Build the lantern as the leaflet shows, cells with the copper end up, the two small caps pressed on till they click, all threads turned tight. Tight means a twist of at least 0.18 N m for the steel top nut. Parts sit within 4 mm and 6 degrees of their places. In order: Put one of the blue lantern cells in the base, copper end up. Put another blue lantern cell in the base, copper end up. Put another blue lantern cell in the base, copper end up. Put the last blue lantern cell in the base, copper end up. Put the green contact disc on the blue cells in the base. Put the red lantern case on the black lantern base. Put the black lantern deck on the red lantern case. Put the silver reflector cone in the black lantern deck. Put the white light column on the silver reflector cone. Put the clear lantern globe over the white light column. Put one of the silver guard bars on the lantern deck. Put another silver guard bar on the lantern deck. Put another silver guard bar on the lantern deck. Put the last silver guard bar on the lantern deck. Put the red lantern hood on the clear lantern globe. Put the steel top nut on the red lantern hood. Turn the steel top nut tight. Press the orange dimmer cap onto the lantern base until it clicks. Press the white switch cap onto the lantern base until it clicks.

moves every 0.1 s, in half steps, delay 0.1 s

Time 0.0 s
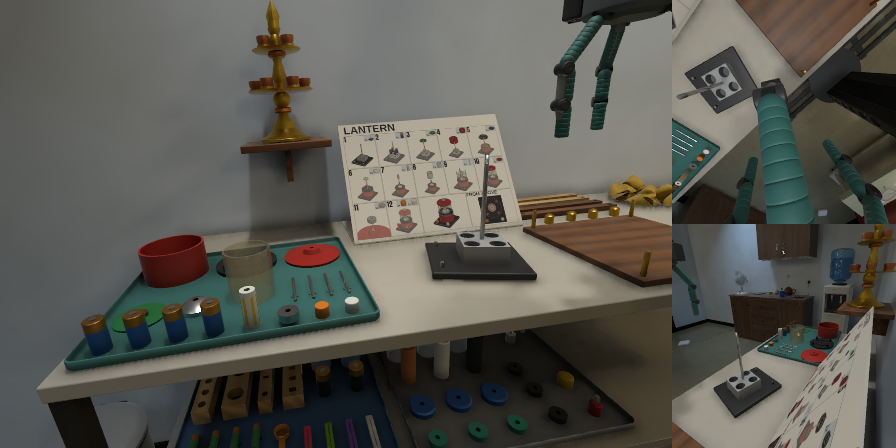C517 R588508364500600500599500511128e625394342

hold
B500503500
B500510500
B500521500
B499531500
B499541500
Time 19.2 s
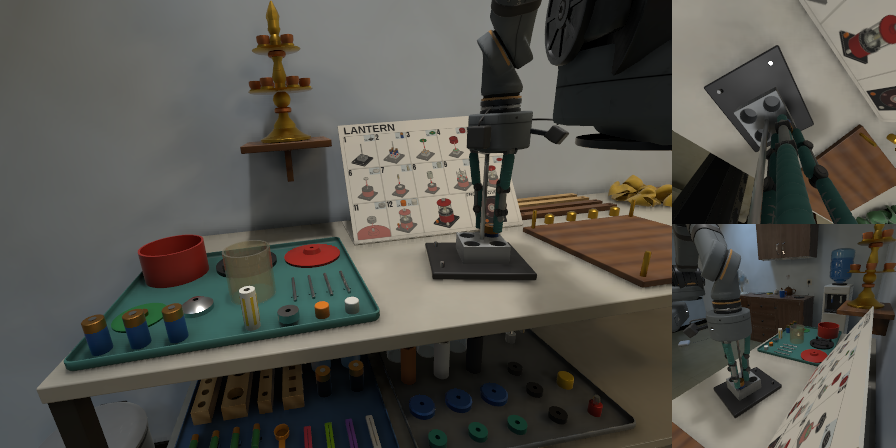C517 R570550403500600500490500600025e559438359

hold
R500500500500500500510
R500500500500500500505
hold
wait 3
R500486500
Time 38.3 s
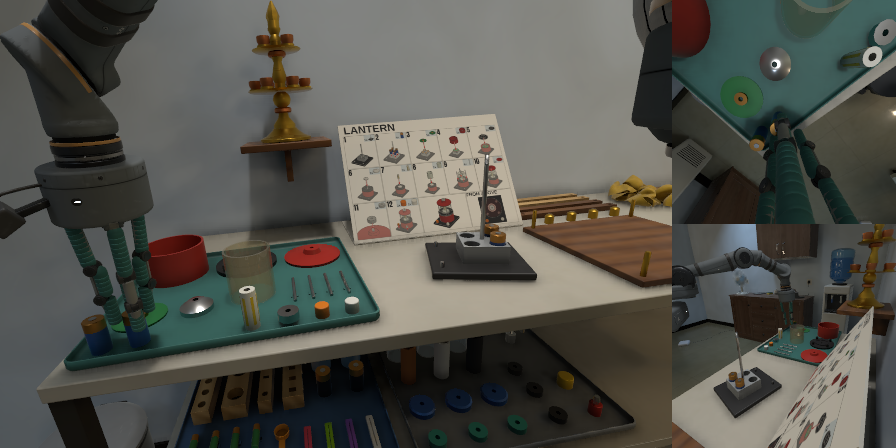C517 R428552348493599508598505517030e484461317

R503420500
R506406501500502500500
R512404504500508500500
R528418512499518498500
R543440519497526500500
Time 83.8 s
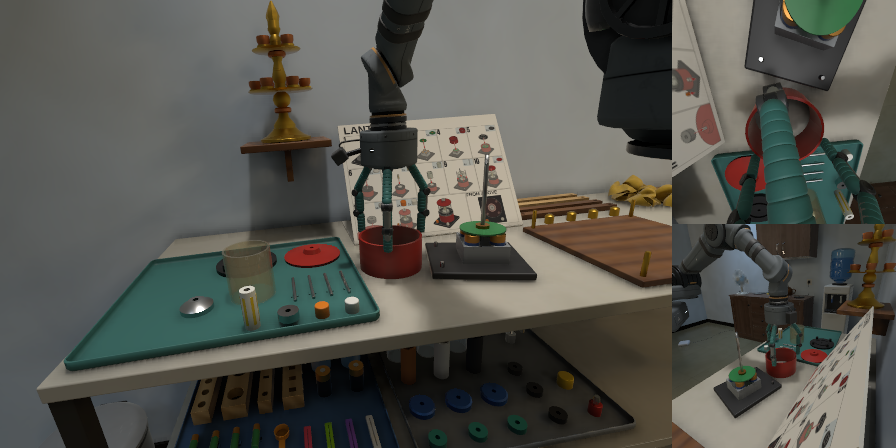C517 R521554403500600501574501433119e532449353

hold
hold
R502490499
R502472499
R500444500
R499420498
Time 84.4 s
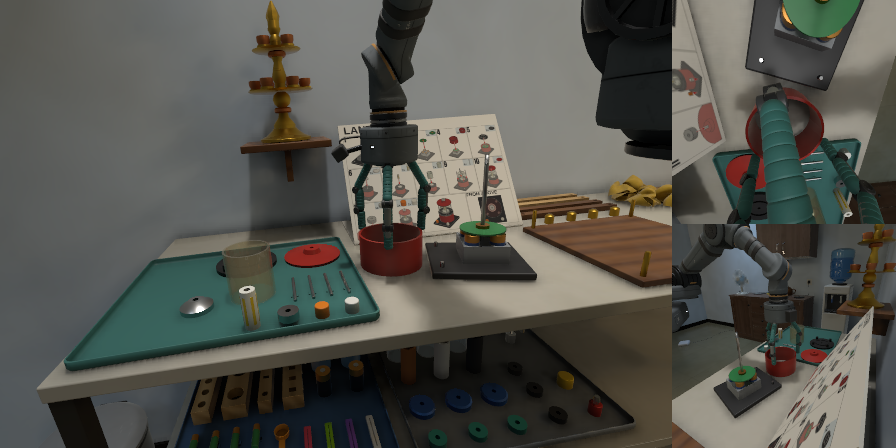C517 R521550403500600500574500433119e532445351

R499404498
R500396500
R500392500
R504392499
R513394498
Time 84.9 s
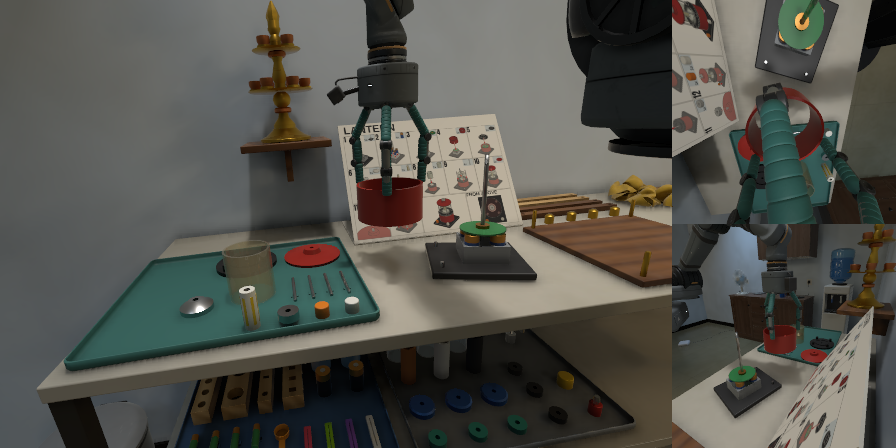C517 R521523403500600501574501433119e534432346

R528400498
R553414495497496500500
R576432491497494500500
R588456490498496501500
R594474491500496500500e538488488
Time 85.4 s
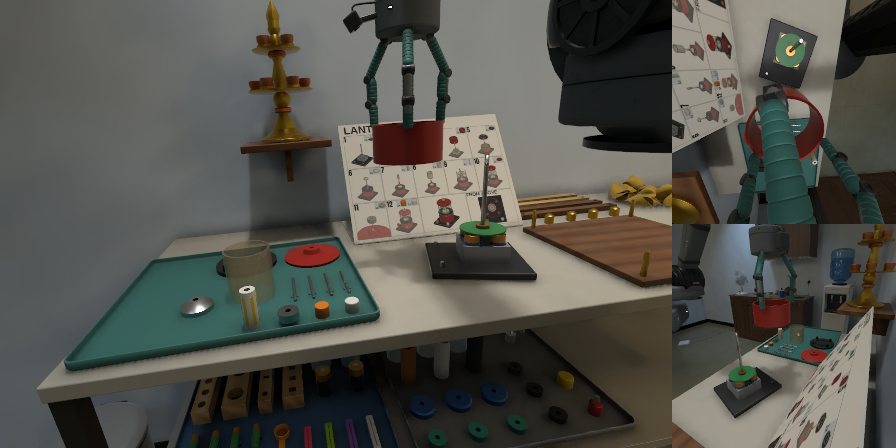C517 R537499401499600501576501435119e543423341

R598488490499494498500
R600498489499494498500
R589520491499496498500
R570546492499496498500
R543574495
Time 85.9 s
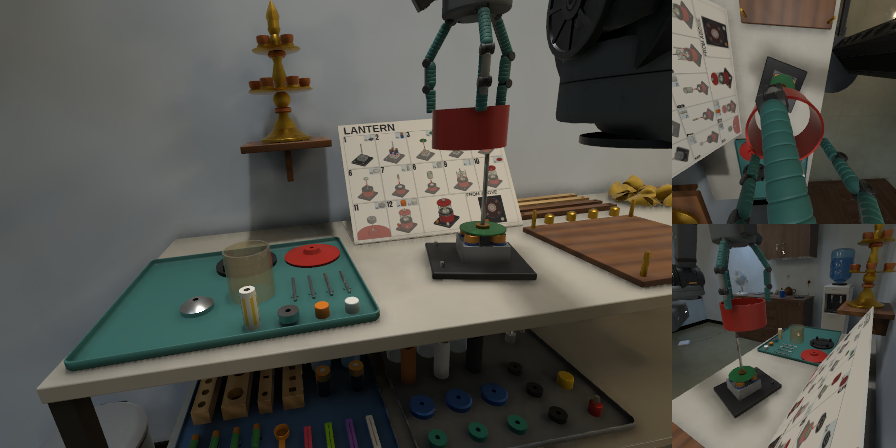C517 R559500399499600500579501439119e552422340

R520594498
R507604500
R503606500
R500598500
R498586501
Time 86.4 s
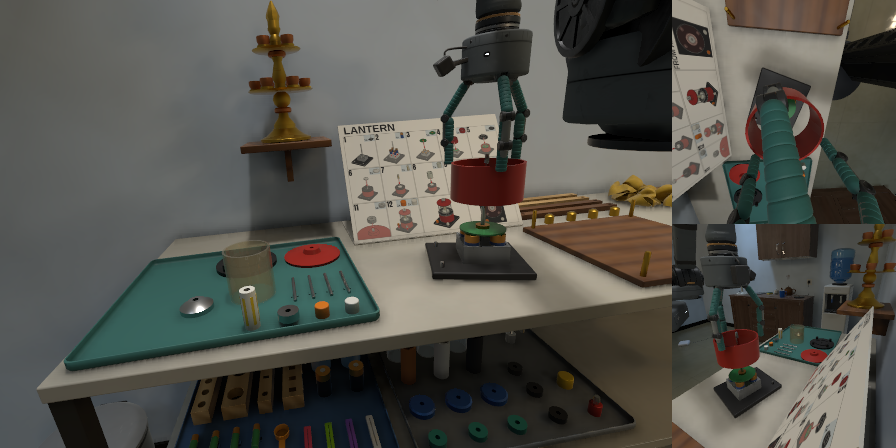C517 R564529398500600500580500439119e554429346

R497562502
R498538501
R500516500
R499504498
hold
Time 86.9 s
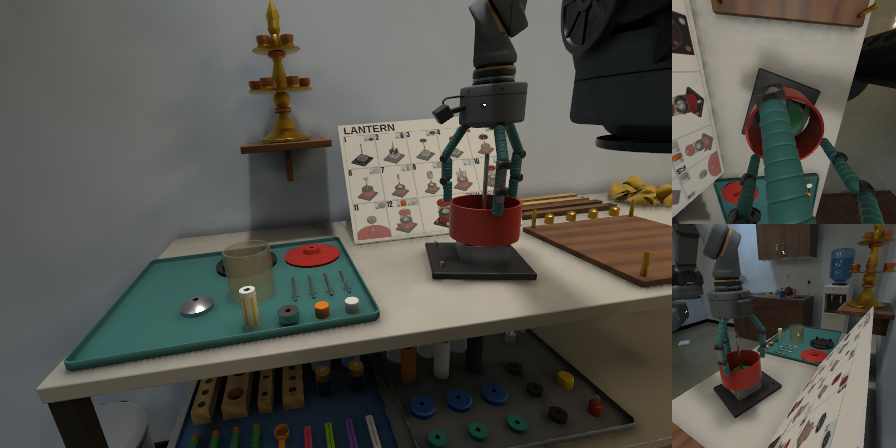C517 R564539398500600500579500439119e555433348

hold
R500504503
R500510503
R500512503
R498512501
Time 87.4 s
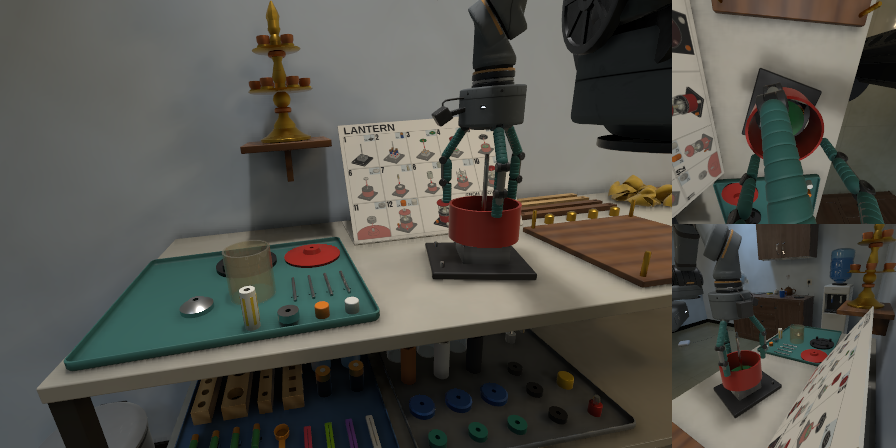C517 R563540399500600500580500439119e555434349

R500510500
R500508500
hold
hold
hold
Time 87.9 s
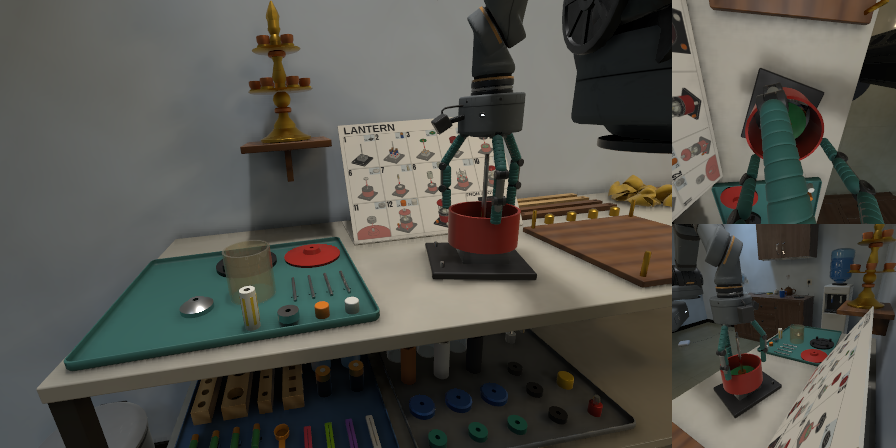C517 R563543399500600500580500439119e555435350

R500510500
R500520500
R500526500
R500526500
R502522499
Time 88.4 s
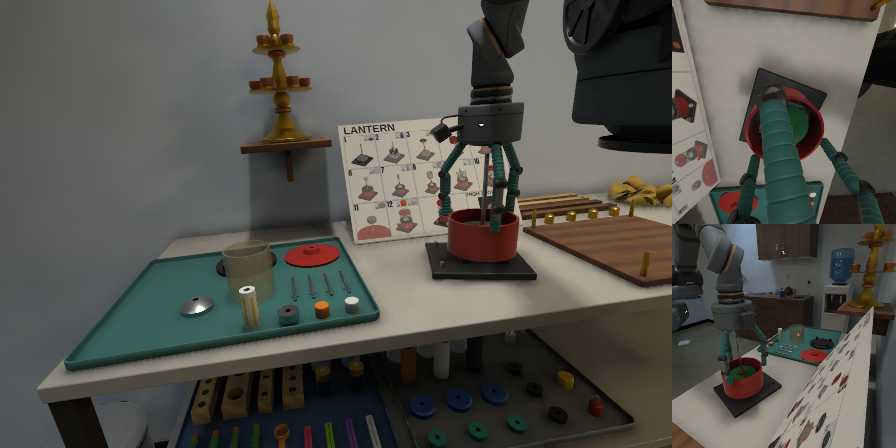C517 R563548399500600500579500439119e555438352

R502514499
R500506500
hold
hold
R500502500499500498510
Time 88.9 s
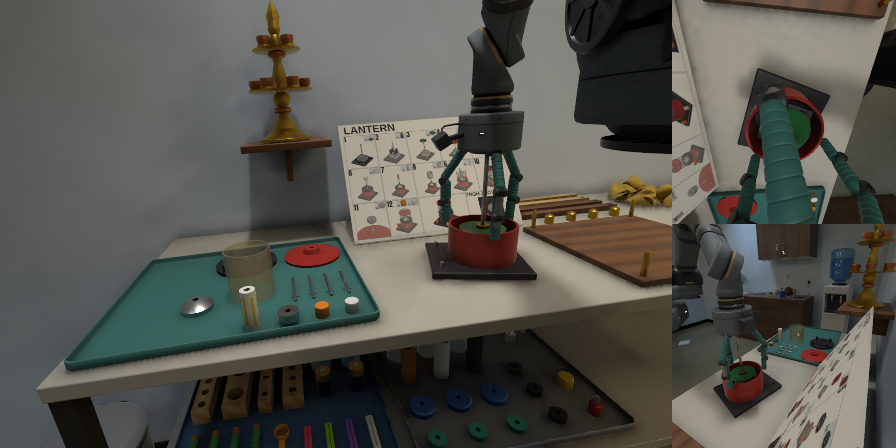C517 R563550399500600501580501439119e555439352

hold
R500500500500500500500
hold
R500500500
hold
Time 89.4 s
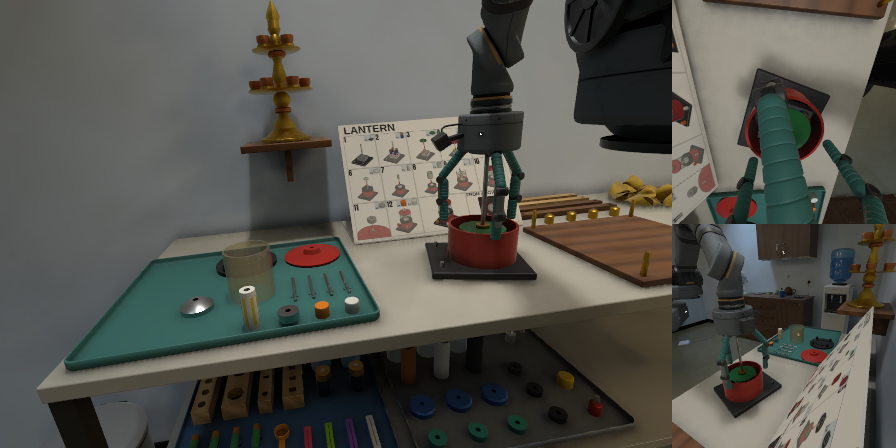C517 R563550399500600500580500439128e555439352

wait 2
R500488500
R500472500
R500446500e496476476
R500422497e495468472
R499404498
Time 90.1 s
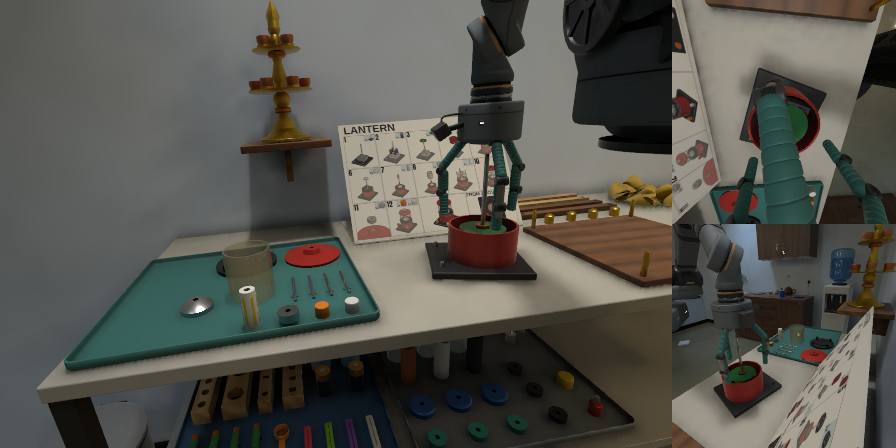C517 R563539399500600501579500439128e554434348

R500396500
R501394502
R500398500497500500460
R493416500497498500460
R481440501498496501460
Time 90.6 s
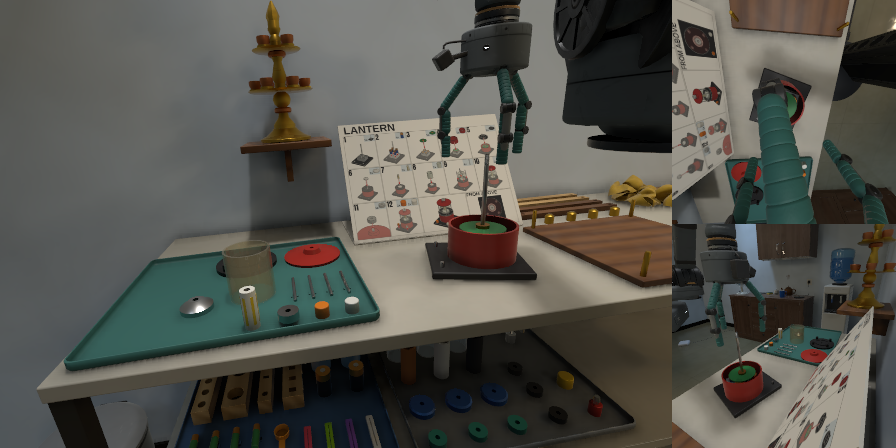C517 R563514399500600501580500439126e553424341

R462472502498494501460
R442502504500492500460
R420526504500488500460
R407540506500484500460
R403544507501484502460
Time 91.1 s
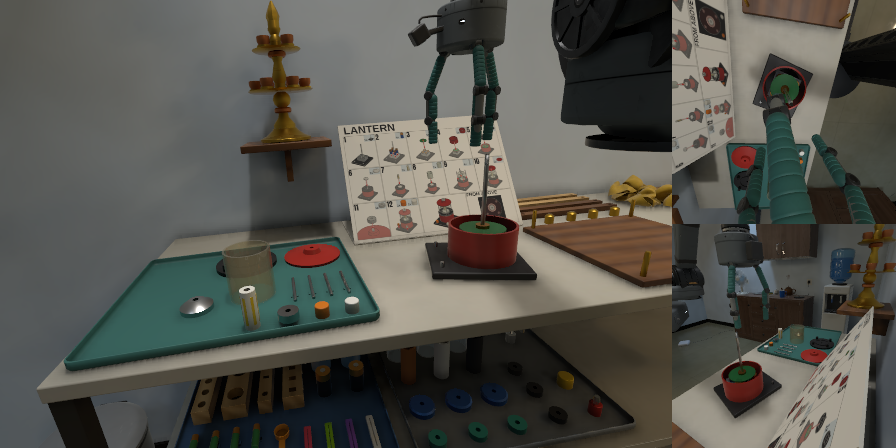C517 R548512400500600501584500446085e546425342

R401546505501484502460
R401544505501484502460
R401544508503482500461
R403546507503482500500e449540514
R403546507501484502500
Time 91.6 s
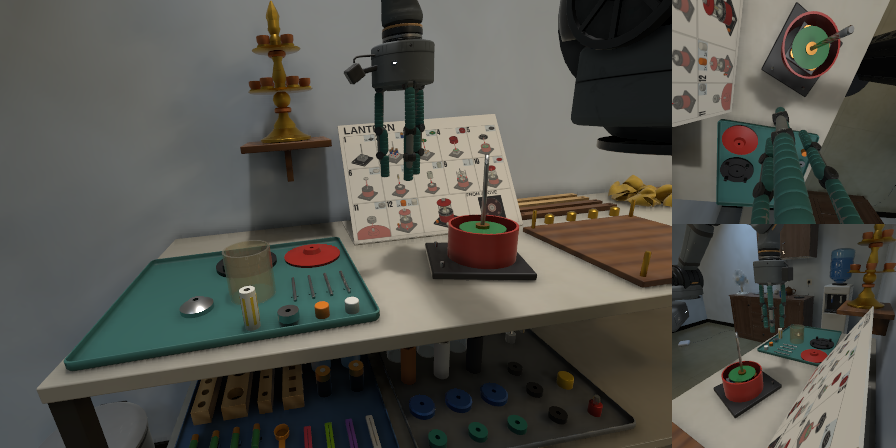C517 R519525401500600501592500462035e532433346

R401544505502484503500
R401544508504484502500
R402544510504484502500
R403544507503484500500
R404546509501484502500
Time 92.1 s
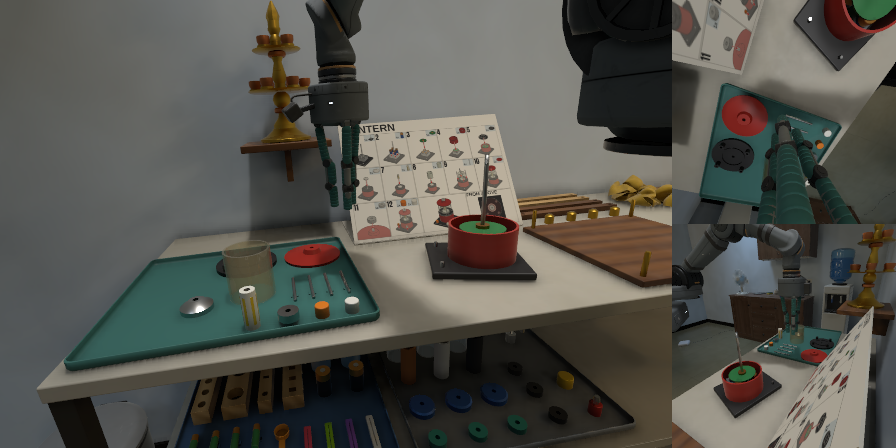C517 R495536403500600502597500474024e518445351

R401546508502484503500
R402546510502484503500
R401544508502482503500
R409540510504484502500
R419536510504486502500
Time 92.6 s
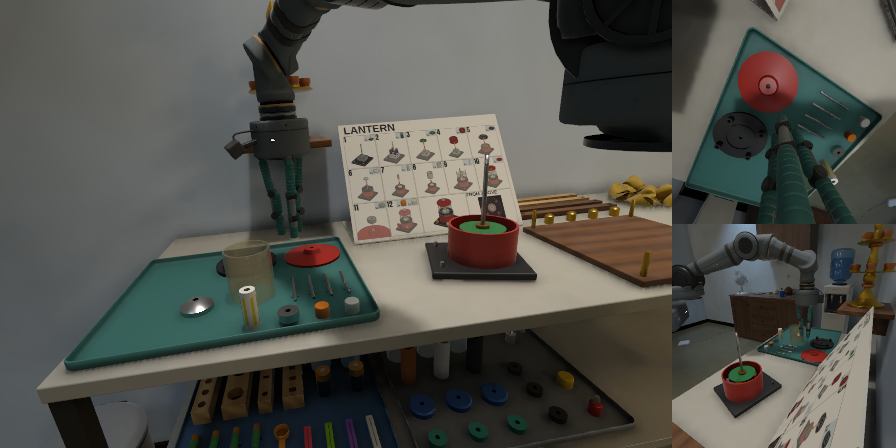C517 R469549404500600502599500490024e503462358

R441526507502490503500
R466516507
R485506506501498504500
hold
hold
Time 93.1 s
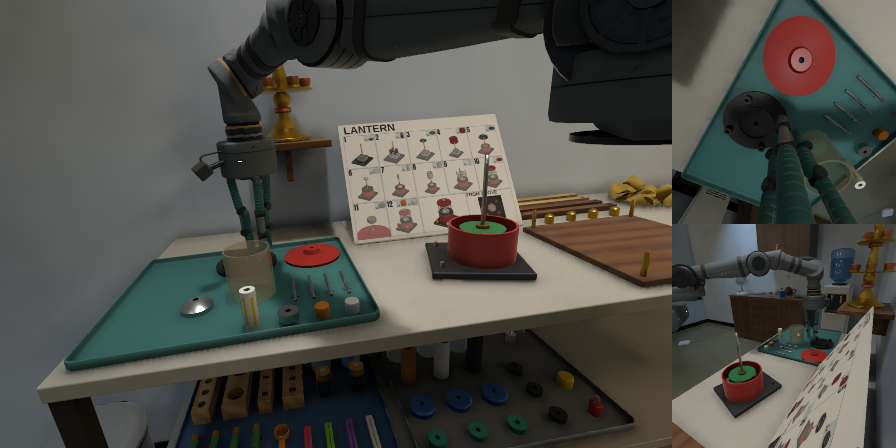C517 R458554405499600503600501496024e500471361

hold
R498500501
hold
R500506503
R501514504
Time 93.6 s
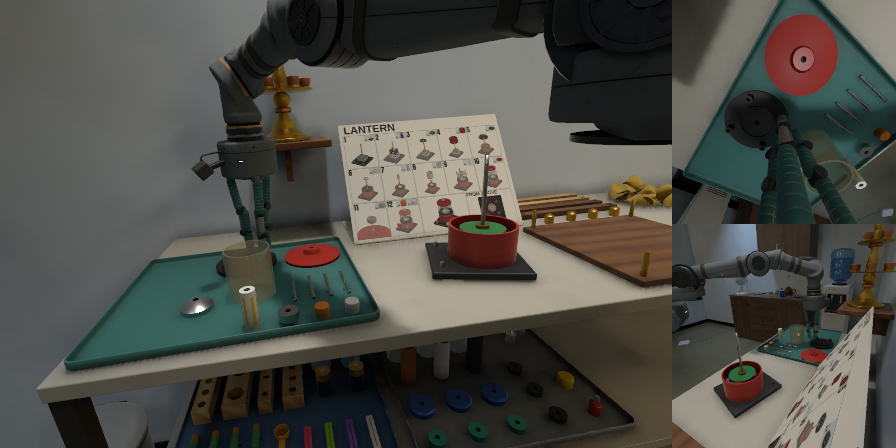C517 R458554405498600503600502496024e500472361

R501522504
R500528503
R498530501
R498526501
R500518503
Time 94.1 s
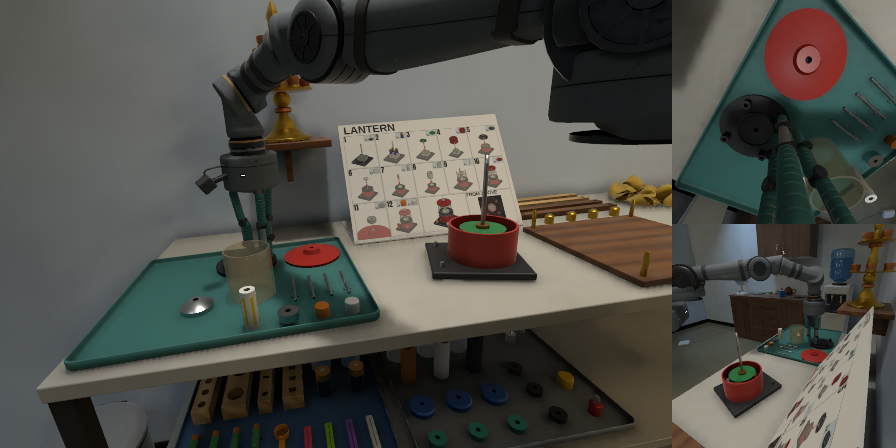C517 R458561406498600503600502496024e499476362

hold
R500500500
R500500500500500500484
hold
hold
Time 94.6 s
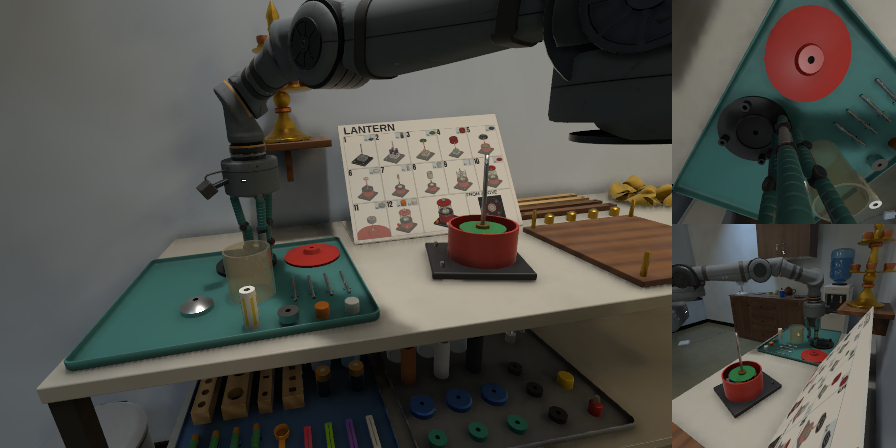C517 R458562406498600503600502496014e499477362

hold
hold
hold
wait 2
R500490500
R500480500
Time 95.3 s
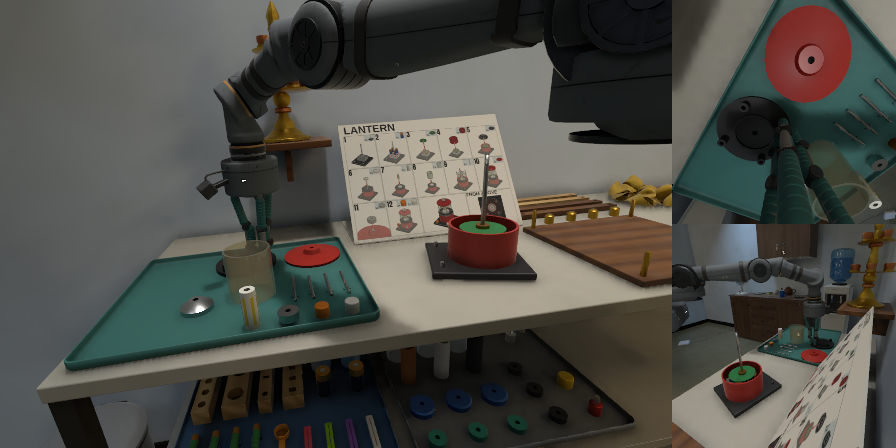C517 R458561406498600503600502496013e499477362

R502476499
R502478499
R500486500
hold
hold
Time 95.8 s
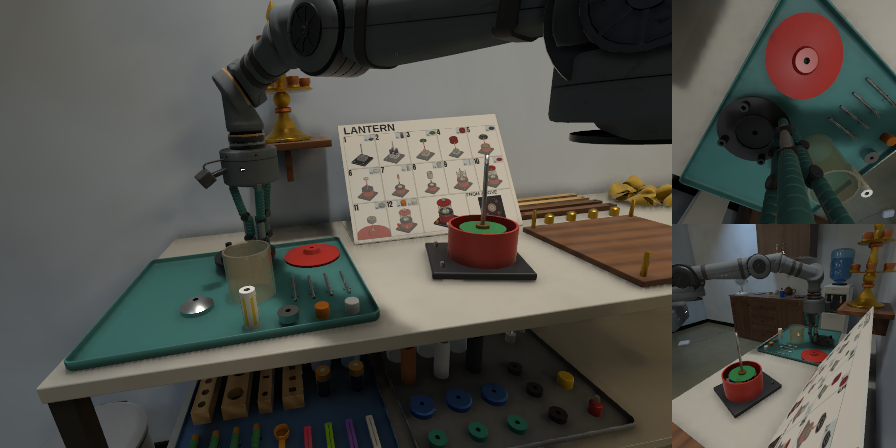C517 R458557406498600503600502496013e500474362

hold
R510494500
R524486500500502500500
R548476498500506500500e519452482
R569466498500508500500
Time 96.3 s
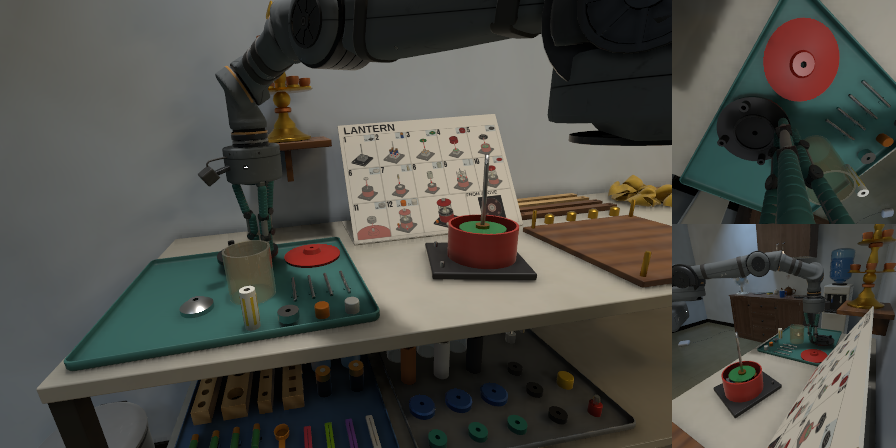C517 R461555406498600503600502495013e502467360

R587460495502508499500
R594456495500508497500
R597454496498508497500
R598454497498508497500
R598456497499510498500
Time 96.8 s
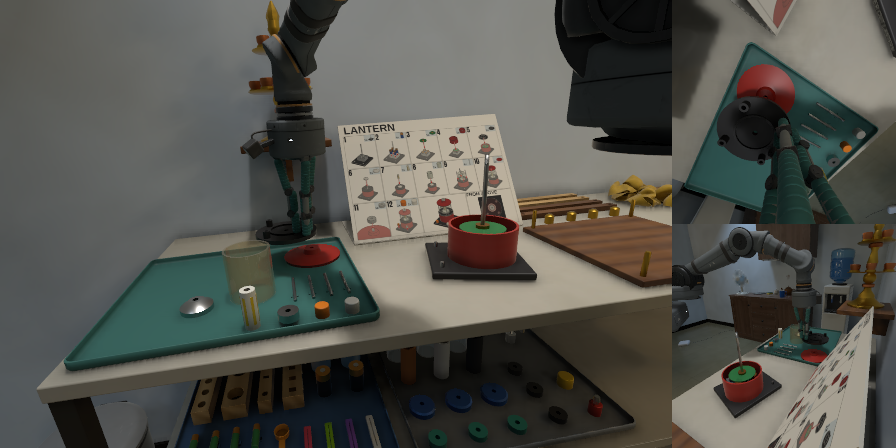C517 R485544405498600504599503487013e516449353

R598456497499510498500
R598454497498508497500
R597454499498508497500
R597456499499510498500e550466485
R598456497499510498500e550468485
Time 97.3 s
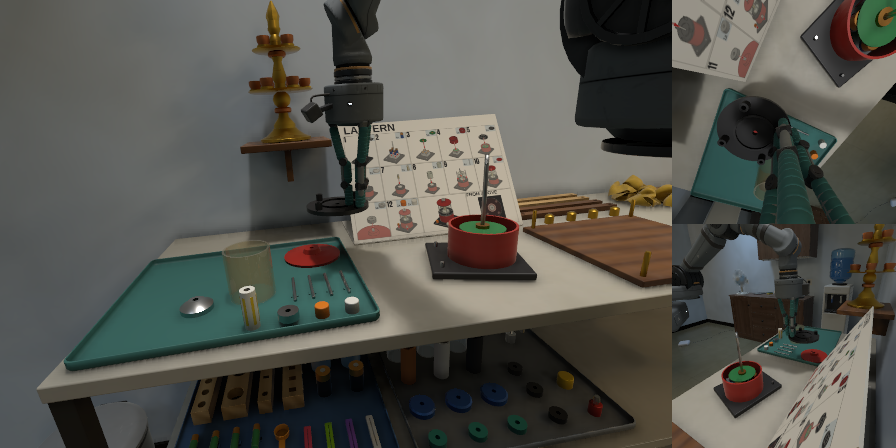C517 R511532405498600504598502479013e530436348

R598454497499510498500e549468490
R598454500499510498500e548472491
R598456500499508498500
R597456499499508498500
R597454499499510498500
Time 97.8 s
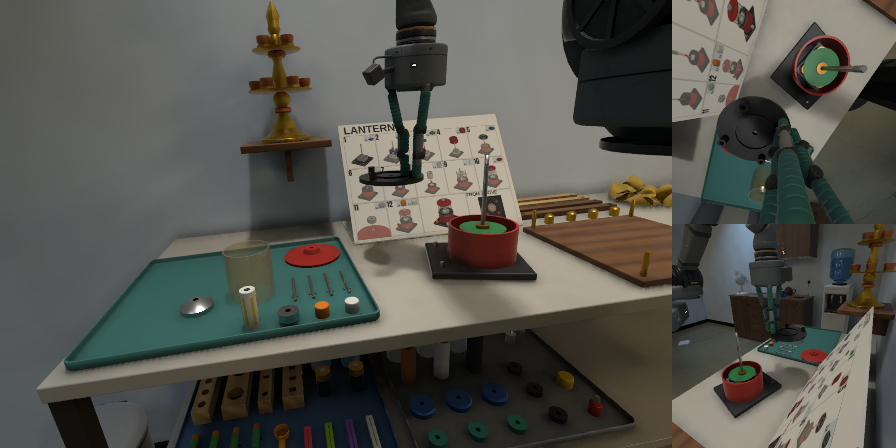C517 R537520404499600504596502471013e543428344

R595456500499510498500
R589460499497508500500
R578464499498508501500
R556474500500506500500
R533484499
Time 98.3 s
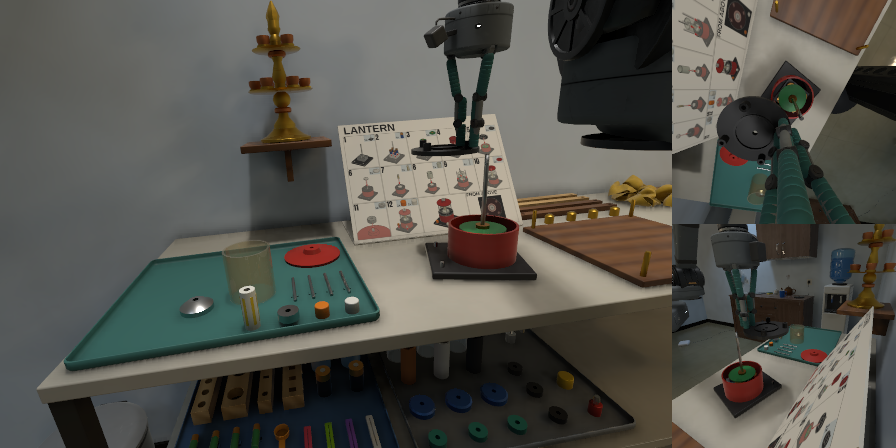C517 R561509404499600503593502463013e553424344

R514492500
hold
R500500500
hold
hold
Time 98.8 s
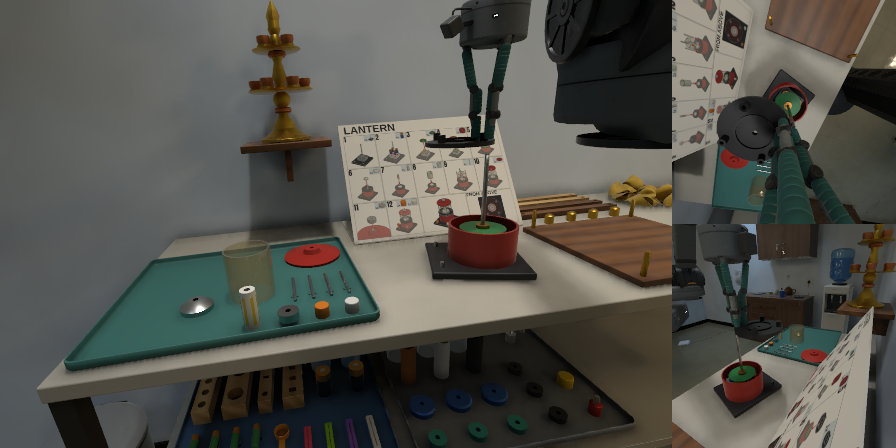C517 R564508404499600503593502463013e554423344

R504500492
R509502481
R515502465
R520502452
R523502445
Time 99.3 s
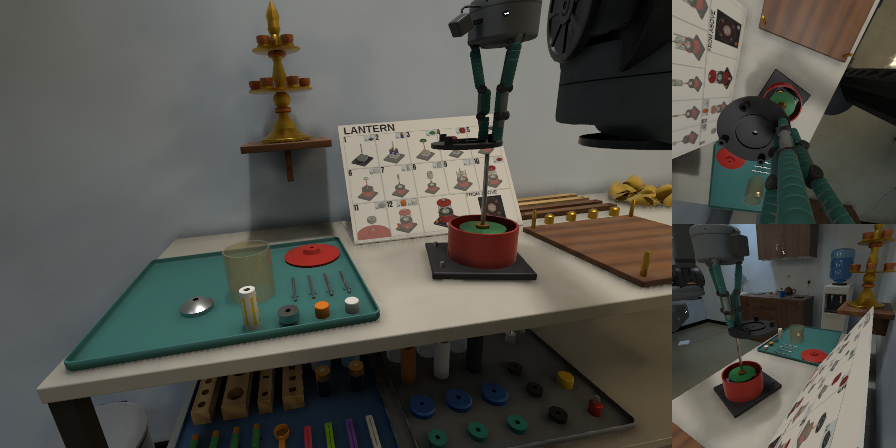C517 R567508397499600504593502463013e554421338

R522504448
R517506461
R508508477
R503510491
R502512499
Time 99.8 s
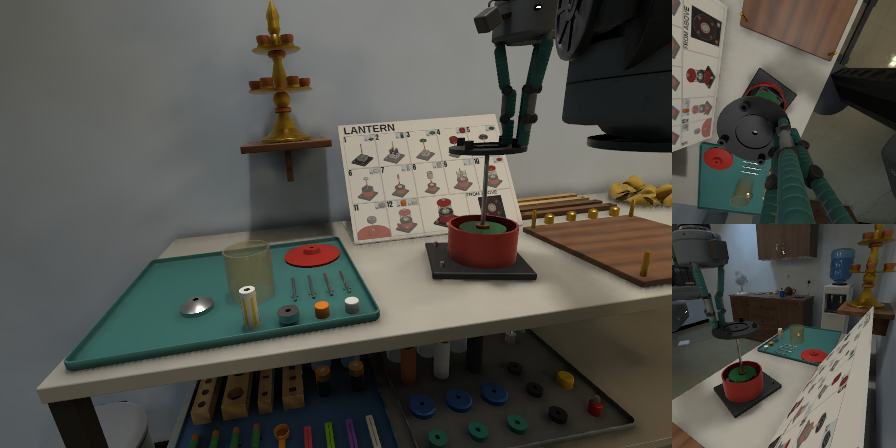C517 R571510388499600503593502463013e555419331

R500512500
R500510500
hold
hold
hold
R500510500
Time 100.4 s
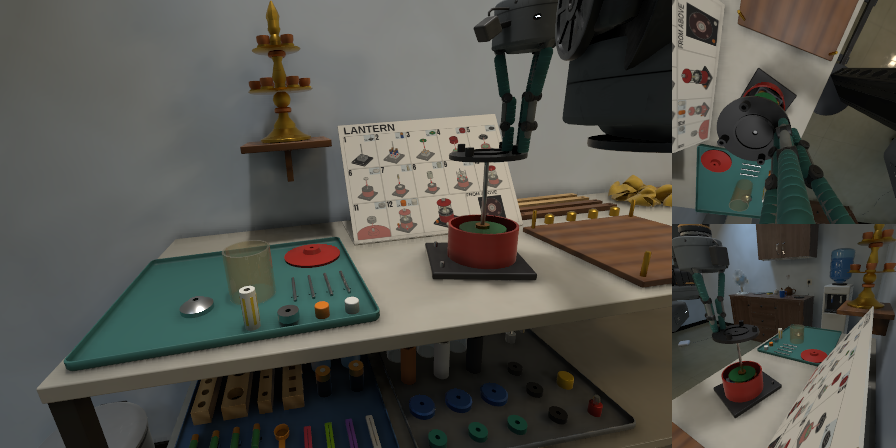C517 R571512388499600503593502463013e555419332

R500524500
R500542500
R500556500
R500566500
R500568500
